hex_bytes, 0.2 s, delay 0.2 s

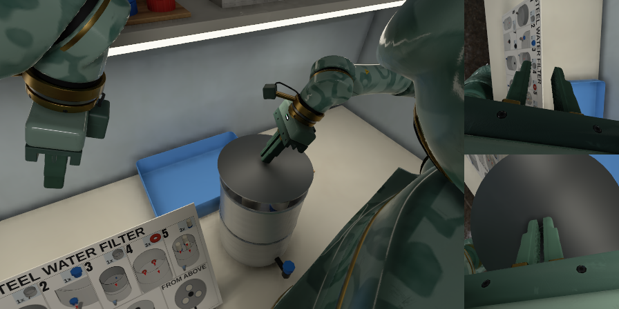R 94 429 447, -47 88 -5, -9 1 100, 7. L -219 263 241, -42 91 -3, -26 -9 96, 28. Base. Camera 784, 2 69 72, 100 -3 0

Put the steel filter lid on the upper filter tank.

802803802800800800FFF800800800800800800BF0800800800
